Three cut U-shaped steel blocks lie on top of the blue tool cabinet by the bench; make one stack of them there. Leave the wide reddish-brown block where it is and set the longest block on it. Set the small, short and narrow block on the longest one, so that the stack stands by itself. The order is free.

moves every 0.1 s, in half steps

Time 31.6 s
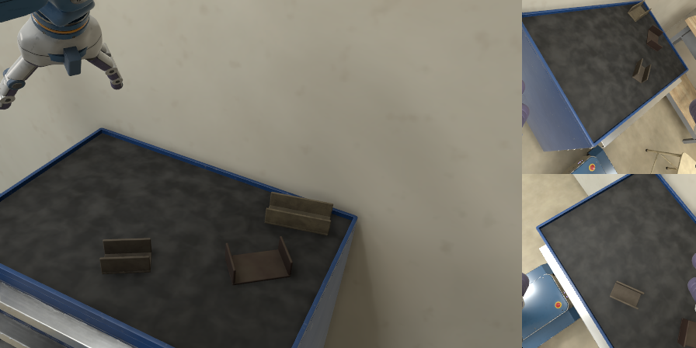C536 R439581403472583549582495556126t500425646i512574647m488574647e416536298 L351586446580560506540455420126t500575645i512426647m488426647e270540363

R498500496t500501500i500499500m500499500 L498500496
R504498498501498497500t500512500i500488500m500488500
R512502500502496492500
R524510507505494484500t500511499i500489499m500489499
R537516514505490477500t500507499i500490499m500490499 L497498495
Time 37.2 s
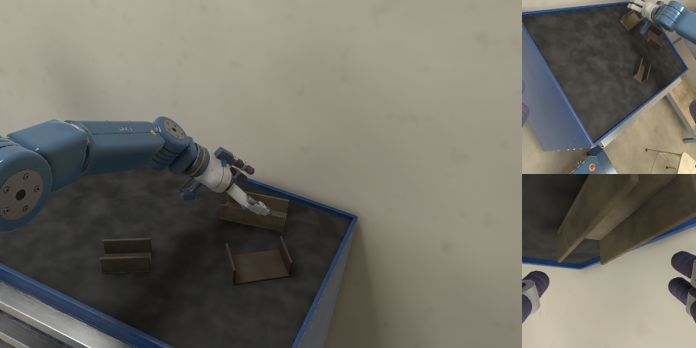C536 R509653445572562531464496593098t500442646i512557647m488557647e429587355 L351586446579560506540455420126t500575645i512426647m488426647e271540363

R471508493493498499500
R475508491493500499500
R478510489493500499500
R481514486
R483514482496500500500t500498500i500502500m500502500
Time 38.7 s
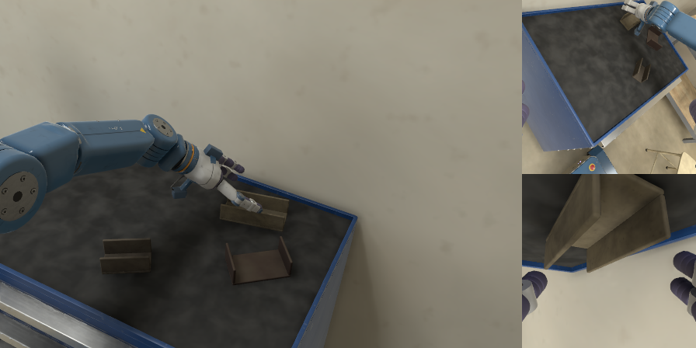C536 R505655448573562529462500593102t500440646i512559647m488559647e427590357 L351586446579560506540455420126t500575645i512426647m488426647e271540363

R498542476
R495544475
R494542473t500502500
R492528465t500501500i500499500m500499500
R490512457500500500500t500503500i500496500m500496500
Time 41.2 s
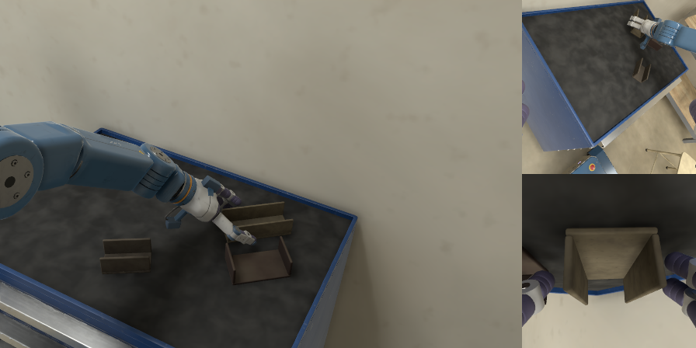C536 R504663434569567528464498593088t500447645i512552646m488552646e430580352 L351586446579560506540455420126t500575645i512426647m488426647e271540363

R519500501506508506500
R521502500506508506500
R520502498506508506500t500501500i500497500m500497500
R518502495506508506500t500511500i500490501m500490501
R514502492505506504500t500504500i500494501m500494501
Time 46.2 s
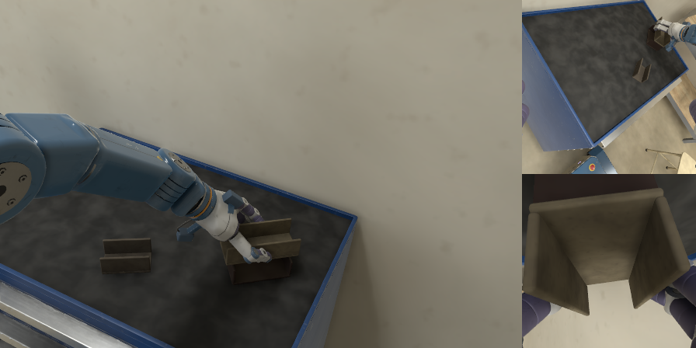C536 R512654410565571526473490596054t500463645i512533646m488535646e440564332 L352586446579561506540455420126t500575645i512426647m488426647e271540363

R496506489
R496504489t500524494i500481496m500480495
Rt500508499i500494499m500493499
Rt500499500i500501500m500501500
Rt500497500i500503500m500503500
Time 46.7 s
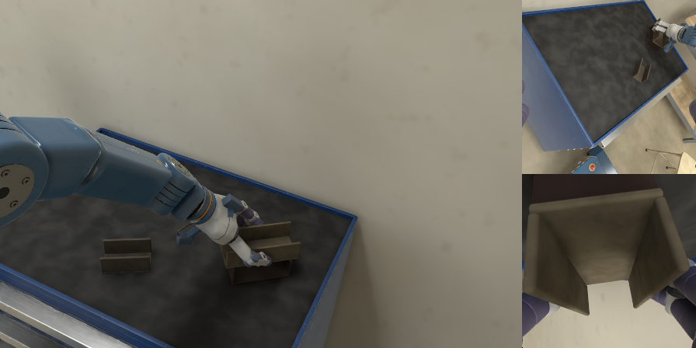C536 R512655410565571526473490596058t500461645i512535646m488536647e440565333 L351586446579560506540455420126t500575645i512426647m488426647e271540363

Rt500496500i500505500m500505500
Rt500494500i500508500m500507500
Rt500496500i500506500m500505500
Rt500499500
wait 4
R500502491
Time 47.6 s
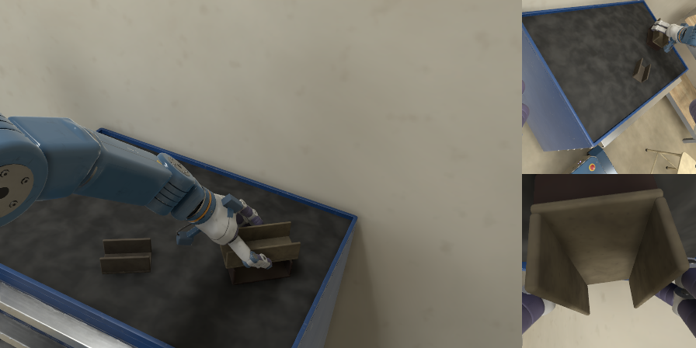C536 R512655410565571526473490596069t500457645i512542646m488542647e440565332 L351586446579560506540455420126t500575645i512426647m488426647e271540363

hold
hold
hold
R497482490t500495500i500505500m500505500
R492464490499502503500
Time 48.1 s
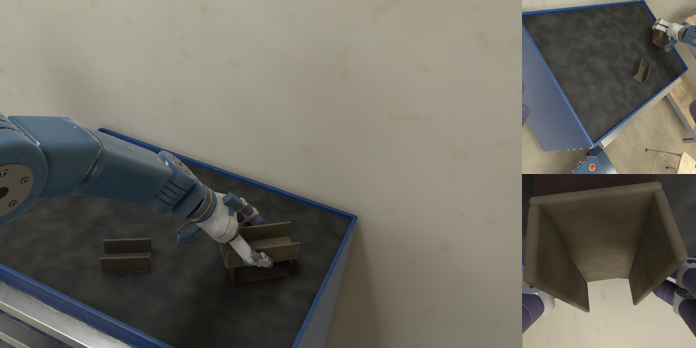C536 R512653410565571526473490596073t500455645i512544647m488545647e440565332 L351586446579560506540455420126t500575645i512426647m488426647e271540363

R478444489500500512500
R461438487500498521500
R449448487499498528500
R442464491499496535500
R439476493500496537500
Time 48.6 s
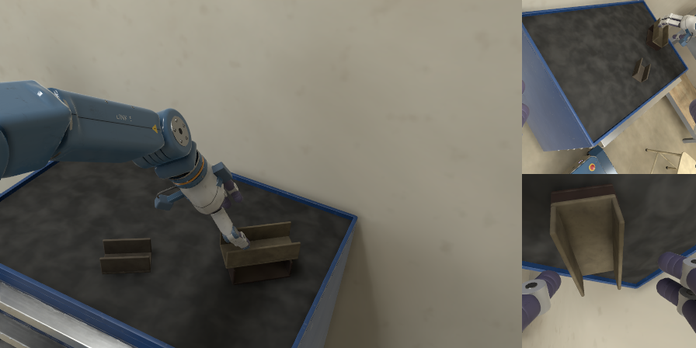C536 R500641410546584527474484595078t500452645i512547646m488547647e436556325 L351586446579560506540455420126t500575645i512426647m488426647e271540363

R439484493498496538500
R438490491498496538500
R439494493498496538500
R441496492498498538500
R441500492495498537500
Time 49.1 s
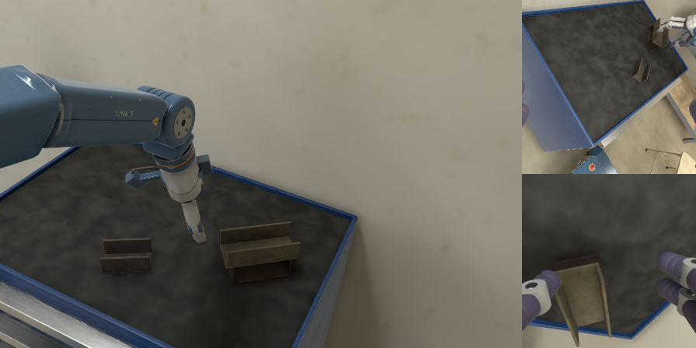C536 R483639409515595527477477595078t500452645i512547646m488547647e435554323 L351586446579560506540455420126t500575645i512426647m488426647e271540363

R441504492495498537500
R441508492496498539500
R440512490496498539500
R440514490495496537500
R442520491494496535500
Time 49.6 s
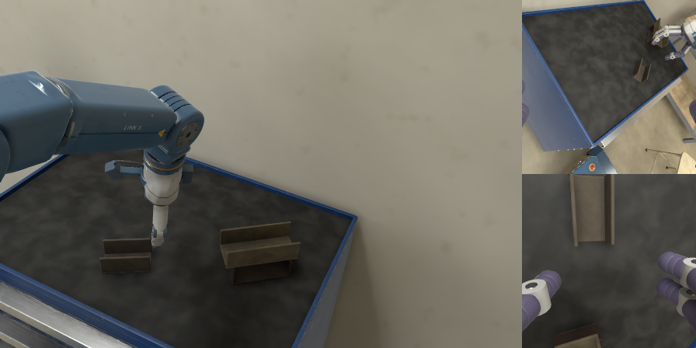C536 R466642409481595523483474595078t500452645i512547646m488547647e436556324 L351586446579560506540455420126t500575645i512426647m488426647e271540363

R445526491494498535500
R453532494494498531500
R462536493495498523500
R478530494498500513500
R490522494
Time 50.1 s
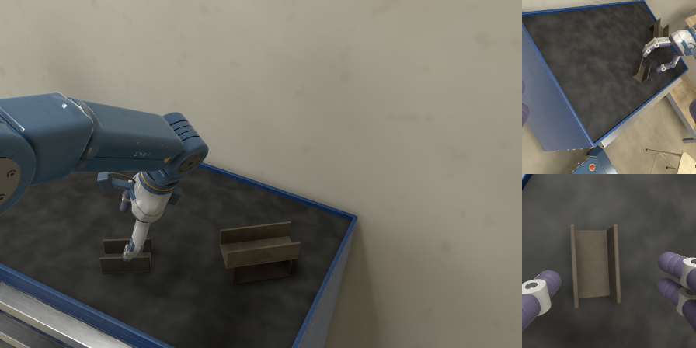C536 R456651409461590519487474596078t500452645i512547646m488547647e439561329 L351586446579560506540455420126t500575645i512426647m488426647e271540363

R498508492501500502500
hold
hold
R500498496
R500500496
R497510495
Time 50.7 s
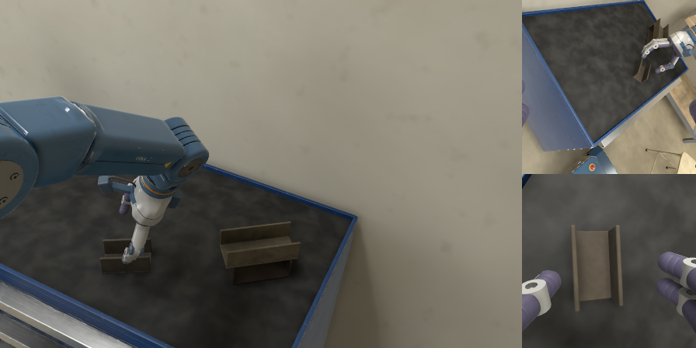C536 R455652408461590519487474596078t500452645i512547646m488547647e439562330 L351586446579560506540455420126t500575645i512426647m488426647e271540363

R495522496
R494532494
R494538494t500501500i500499500m500499500
R494538494t500507500i500495500m500495500
R494534494t500506500
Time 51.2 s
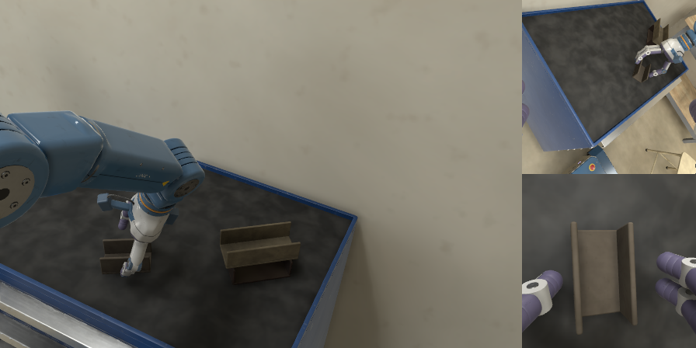C536 R454662408461590519487474596073t500455645i512544646m488545646e440565332 L351586446579560506540455420126t500575645i512426647m488426647e271540363

R495524496t500505500i500495500m500495500
R497514495t500505500i500496500m500496500
Rt500514498i500489499m500489499
Rt500504500i500496500m500496500
Rt500514498i500488499m500488499
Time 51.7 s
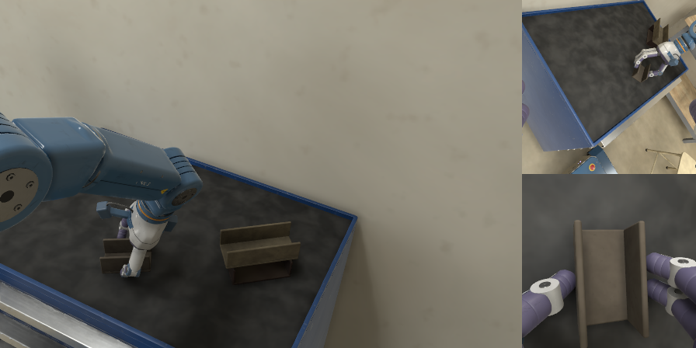C536 R454665408461590519487474596054t500465645i512536646m488536646e441567333 L351586446579560506540455420126t500575645i512426647m488426647e271540363

Rt500523494i500482497m500482497
Rt500530490i500476494m500476494
Rm500480495
Rt500532488i500472492m500475493
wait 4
R499496494
hold
hold
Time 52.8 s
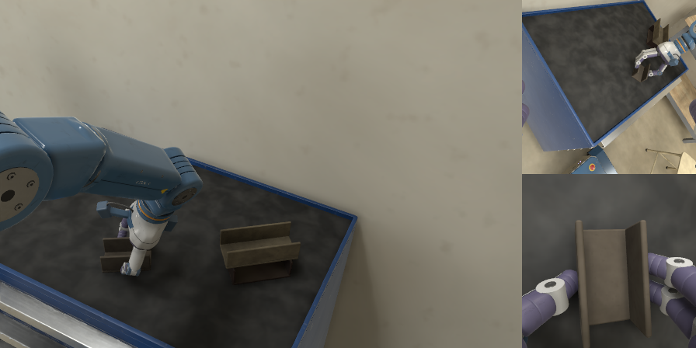C536 R454665408461590519487474596045t500469644i512532646m488531646e440566333 L351586446579560506540455420126t500575645i512426647m488426647e271540363

R501480493
R502464495500502500500
R509438495500508500500
R517420493499514498500
R530420493499524498500
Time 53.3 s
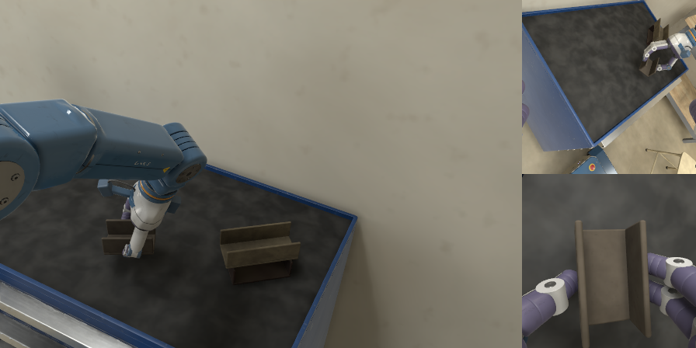C536 R456651408463590521494475596045t500469644i512532646m488530646e440562329 L351586446579560506540455420126t500575645i512426647m488426647e271540363

R545434494500532500500
R552450494500538500500
R553464493500538500500
R552472494502540499500
R552476494502540499500
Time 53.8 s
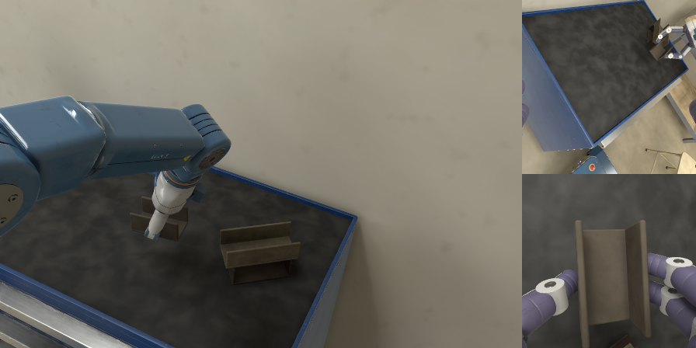C536 R470641409472590533527474593045t500469644i512532646m488530646e443559321 L352586446579560506540455420126t500575645i512426647m488426647e271540363

R551480493500538500500
R551482493500538500500
R552486494499538498500
R550488495499540498500
R551488493499540498500
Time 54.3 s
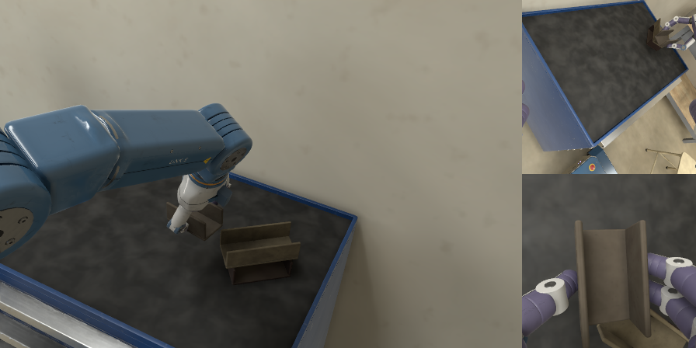C536 R485638409485590541558475577045t500469644i512532646m488530646e447560317 L352586446579560506540455420126t500575645i512426647m488426647e271540363

R548488492500538500500
R548492492500538500500
R551494493499540498500
R549496494499540498500
R547496495502538499500
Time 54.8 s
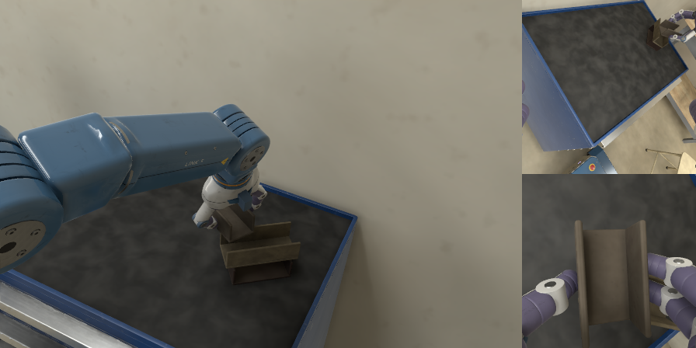C536 R499638409500590543581475552045t500469644i512532646m488530646e449563317 L351586446579560506540455420126t500575645i512426647m488426647e271540363

R546498493502538499500
R545500491499536498500
R539502492499532498500
R530502493499526498500
R518504492499518498500
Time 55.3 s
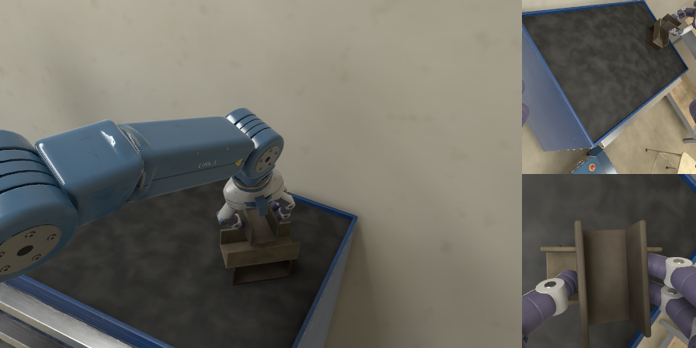C536 R511639410512590541593475528045t500469644i512532646m488530646e450567320 L352586446579560506540455420126t500575645i512426647m488426647e271540363

R509502491502512499500
R501500490
hold
hold
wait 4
R494494489
